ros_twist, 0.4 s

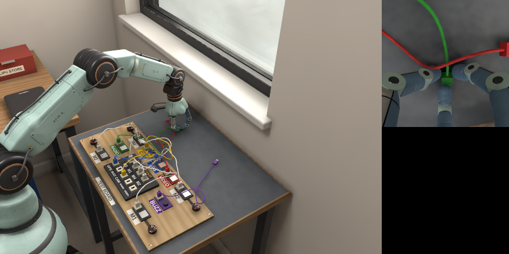R 624 -92 17, 6 -6 -100, 95 30 4, 18, tips 0 -15 146, 15 9 147, -16 8 146. Base. Camera -310 -828 934, 64 46 -61, 59 -81 0

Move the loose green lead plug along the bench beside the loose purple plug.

twist: {linear: {x: 0.001, y: -0.001, z: 0.024}, angular: {x: 0.01, y: -0.01, z: 0.00}}
gripper: {position: 0.000}
thumb: {thumb_x: 0.000, thumb_y: 0.015, thumb_z: -0.005}
index: {index_x: -0.015, index_y: -0.011, index_z: -0.007}
middle: {middle_x: 0.020, middle_y: -0.012, middle_z: -0.009}
cmd_vel: {linear: {x: 0.000, y: 0.000}, angular: {z: 0.000}}
